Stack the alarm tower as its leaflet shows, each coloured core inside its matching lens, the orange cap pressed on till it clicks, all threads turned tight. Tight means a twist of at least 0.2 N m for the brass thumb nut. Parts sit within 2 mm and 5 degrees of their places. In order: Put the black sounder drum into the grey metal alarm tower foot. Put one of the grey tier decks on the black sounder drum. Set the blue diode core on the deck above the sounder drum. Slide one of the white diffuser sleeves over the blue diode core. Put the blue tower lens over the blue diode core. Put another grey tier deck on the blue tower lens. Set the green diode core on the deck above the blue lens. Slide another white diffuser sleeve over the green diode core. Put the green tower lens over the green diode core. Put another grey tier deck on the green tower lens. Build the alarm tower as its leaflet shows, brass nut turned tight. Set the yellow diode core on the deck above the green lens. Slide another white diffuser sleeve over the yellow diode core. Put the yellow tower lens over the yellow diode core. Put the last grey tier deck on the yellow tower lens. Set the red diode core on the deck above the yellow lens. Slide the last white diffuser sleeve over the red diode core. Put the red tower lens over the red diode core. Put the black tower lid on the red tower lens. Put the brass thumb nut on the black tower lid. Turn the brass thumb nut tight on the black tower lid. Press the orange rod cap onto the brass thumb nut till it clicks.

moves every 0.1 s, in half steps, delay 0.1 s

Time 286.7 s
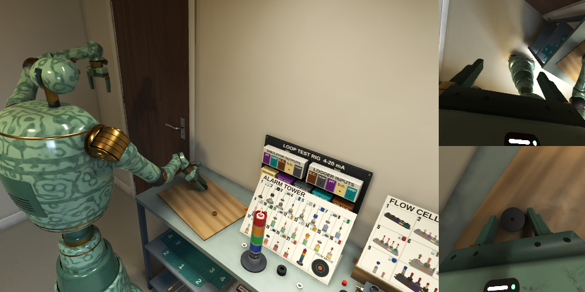C527 R489728562566574492489500401048e436669497 L336609618500600501592500460110e283572573

hold
R500496500500500500493
R500484500500500500504
R500464498
R500436496
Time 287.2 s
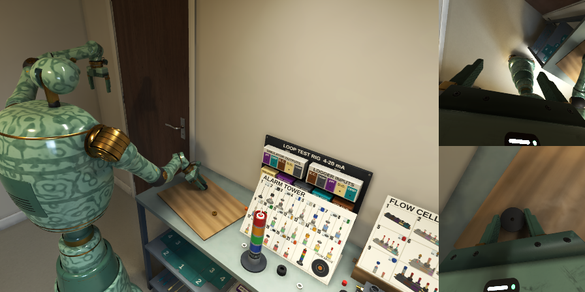C527 R489726562566574492489500401048e436669497 L337609618500600501592500460110e283572573

R503414492
R516414467
R530428438
R541448415
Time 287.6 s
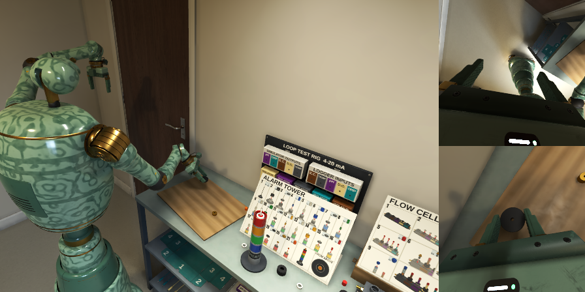C527 R491711559566575493489500401048e437672492 L336609619500600501592500460110e283572573

R546460405
R548466403
R548468403
R548468403
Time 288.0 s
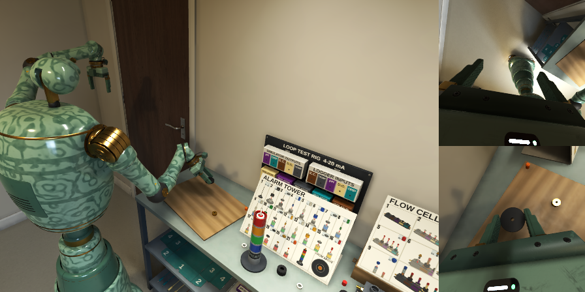C527 R499702541566574493489500401048e440677477 L337609618500600501592500460110e283572573

R546468401500502500500
R546468403
R546468403
R546468403498502500500
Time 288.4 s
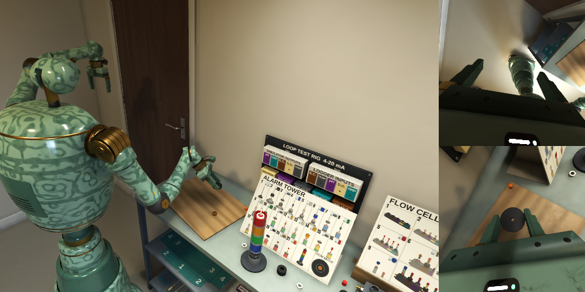C527 R509695520566575493489501401048e444678461 L337609618500600501592500460110e283572573

R546468405
R546468405
R546466403
R544464405
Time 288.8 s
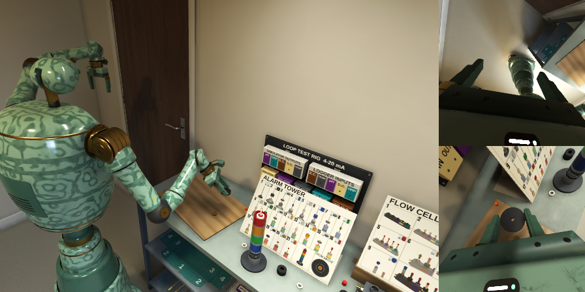C527 R519688500566575492488500401048e448676447 L336609618500600501592500460110e283572573

R544460405500502500500
R542454409
R541448413
R539440417500502498500
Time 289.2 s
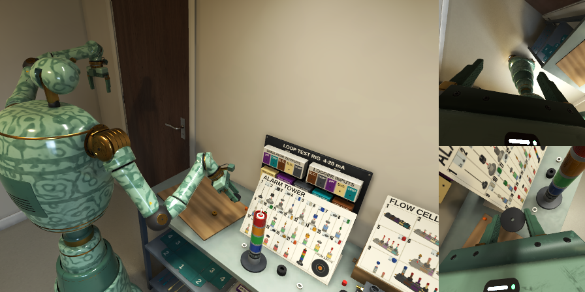C527 R528680480566575492488500401048e451671433 L336609618500600501592500460110e283572573

R539432421
R535426426
R533422428498502500500
R534422430
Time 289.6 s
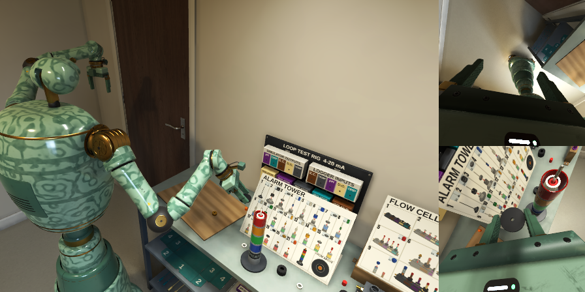C527 R536666464566574492487501401048e455665427 L336609618500600501592500460110e283572573

R535428428500502500500
R537454421500502500500
R537482421
R526510442
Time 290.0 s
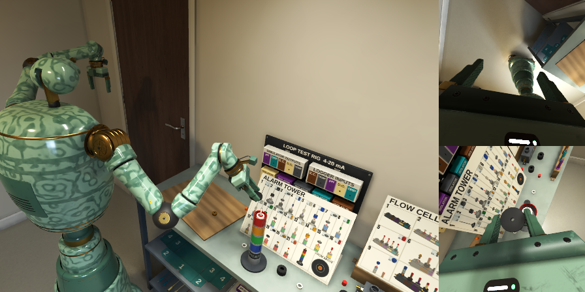C527 R543653448566575491487500401048e460659424 L336609618500600501592500460110e283572573

R512524471
R503520490
hold
hold
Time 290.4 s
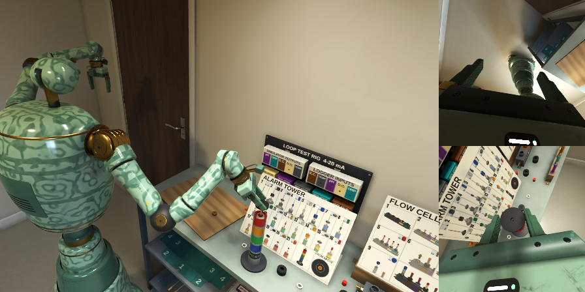C527 R547656440566574491486500401048e458659421 L337609618500600501592500460110e283572573

hold
R500506500
R500514500
R498526500
R498534500e484518503
